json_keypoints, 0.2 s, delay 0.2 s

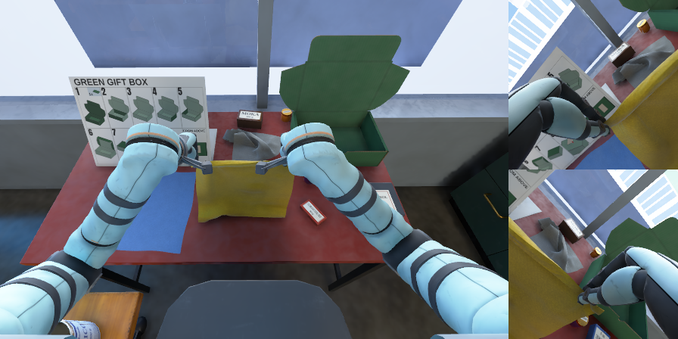R 430 -76 1025, 9 -1 -100, 100 1 9, 0, tips 13 34 106, 14 46 106, 5 38 53. L 429 146 1025, 9 0 -100, -100 0 -9, 0, tips 13 -32 106, 16 -43 105, 5 -38 53. Base. Head 0 52. Camera 87 0 1464, 58 0 -81, 0 -100 0
{"right": {"points": [419.4, -75.8, 1144.9, 419.9, -76.4, 1024.5, 439.8, -76.3, 1026.2], "thumb": [12.6, 33.7, 106.0], "index": [13.6, 45.7, 106.1], "middle": [5.3, 37.8, 53.0]}, "left": {"points": [418.9, 146.6, 1144.9, 419.2, 146.1, 1024.5, 439.1, 146.2, 1026.2], "thumb": [13.5, -31.6, 106.1], "index": [15.6, -42.7, 105.5], "middle": [5.3, -37.8, 52.7]}, "base": [0.0, 0.0, 0.000], "head": [-0.002, 0.909]}

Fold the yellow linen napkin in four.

{"right": {"points": [454.0, -75.2, 1124.1, 453.2, -75.9, 1003.7, 473.2, -75.8, 1005.2], "thumb": [13.6, 51.4, 100.0], "index": [16.6, 30.0, 99.5], "middle": [5.3, 37.8, 52.9]}, "left": {"points": [453.6, 146.3, 1124.4, 452.6, 145.9, 1004.0, 472.6, 146.0, 1005.5], "thumb": [13.7, -48.6, 100.4], "index": [16.5, -28.6, 99.7], "middle": [5.3, -37.8, 52.6]}, "base": [-0.2, -0.2, 0.000]}
